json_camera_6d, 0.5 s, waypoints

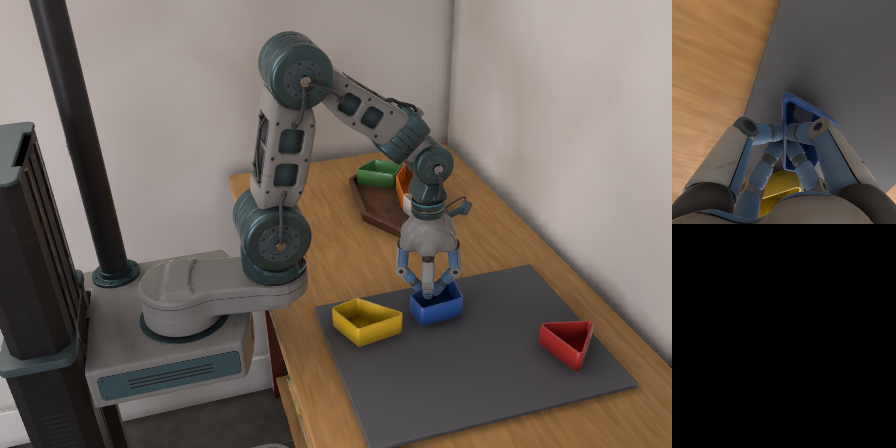R 174 119 1289, 7 87 48, -13 49 -86, 5, tips 0 -12 156, 12 0 157, 0 12 156, -12 0 156. Base. Camera 834, -4 -85 -52
{"arm": {"position": [0.174, 0.119, 1.289], "rotation": [0.990, 0.005, -0.144, -0.128, 0.486, -0.864], "gripper": 0.005, "thumb": [0.000, -0.012, 0.156], "index": [0.012, 0.000, 0.157], "middle": [0.000, 0.012, 0.156], "ring": [-0.012, 0.000, 0.156]}, "base": [0.000, 0.000, 0.000]}

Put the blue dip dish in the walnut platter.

{"arm": {"position": [0.169, 0.065, 1.276], "rotation": [0.997, -0.046, -0.067, -0.036, 0.489, -0.871], "gripper": 0.000, "thumb": [0.000, 0.010, 0.141], "index": [-0.024, 0.000, 0.129], "middle": [0.000, -0.022, 0.129], "ring": [0.023, 0.000, 0.129]}, "base": [0.000, 0.000, 0.000]}
